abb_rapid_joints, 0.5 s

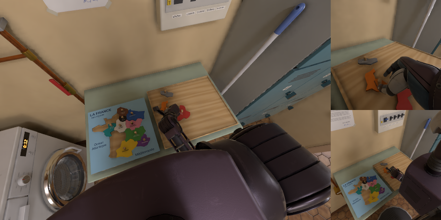R joints -14 2 -17 115 -40 -69 101, 405 -145 929, 52 19 -83, 34 -94 0, 12, tips 12 22 104, 13 58 105, 5 36 62, -8 34 55, -18 32 50. Torso joints 845. Camera 108 -23 1546, 43 -15 -89, -34 -94 0
MoveAbsJ [-14.4,2.2,-16.7,115.0,-39.6,-69.4,101.5], vmax, fine, tool0;
g_MoveTo 12.5;
Set_thumb [12.3,21.7,104.2];
Set_index [12.6,57.6,105.4];
Set_middle [5.3,36.1,62.2];
Set_ring [-8.4,34.2,55.2];
Set_little [-18.0,32.4,49.9];
Set_torso [845.1];

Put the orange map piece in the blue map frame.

MoveAbsJ [-12.3,1.6,-15.8,108.5,-40.4,-65.7,104.3], vmax, fine, tool0;
g_MoveTo 8.6;
Set_thumb [12.8,24.7,103.7];
Set_index [13.1,53.5,104.9];
Set_middle [5.3,36.2,62.4];
Set_ring [-8.5,34.3,55.5];
Set_little [-17.8,32.4,49.9];
